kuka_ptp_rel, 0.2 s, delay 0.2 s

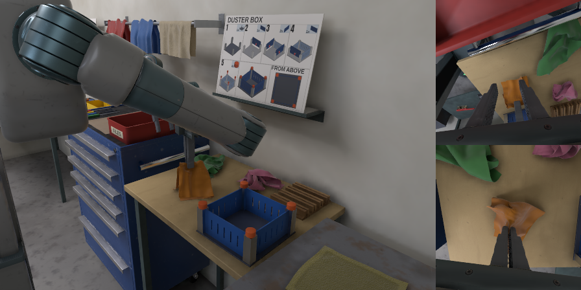R joints 59 8 -81 101 60 -99 91, 484 69 956, 0 0 -100, -4 -100 0, 3. L joints 94 64 -115 119 -80 52 -48, 484 260 1041, -3 -42 -91, 100 -8 0, 45. Torso joints 877. Base. Camera -32 -847 1428, 54 77 -36, 82 -57 1

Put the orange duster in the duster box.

R: PTP_REL {A1 2.68, A2 2.41, A3 -1.27, A4 3.47, A5 2.80, A6 0.89, A7 0.26}
R: GRIP(5.3)
